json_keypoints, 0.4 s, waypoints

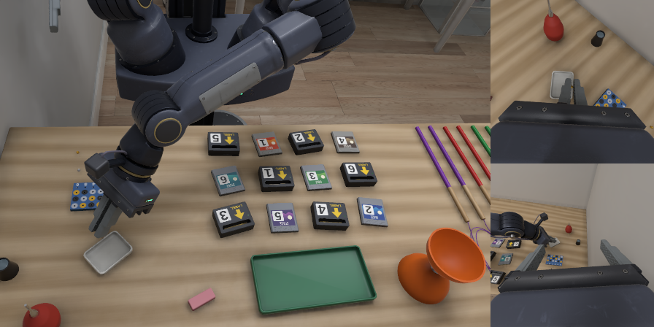R 330 -352 319, 88 -5 -48, 4 -99 17, 110. L 545 -266 59, 35 -51 -79, -82 -57 1, 5. Camera 879 -174 666, -57 24 -79, 22 96 14
{"right": {"points": [224.9, -346.6, 376.3, 327.8, -288.2, 308.2, 332.7, -416.3, 329.9]}, "left": {"points": [503.5, -205.4, 154.0, 534.6, -273.4, 59.3, 555.5, -258.9, 59.2]}}

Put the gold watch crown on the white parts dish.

{"right": {"points": [224.8, -346.6, 376.2, 327.7, -288.2, 308.2, 332.6, -416.3, 330.0]}, "left": {"points": [522.8, -201.2, 117.8, 557.0, -267.8, 23.1, 578.0, -251.6, 23.0]}}
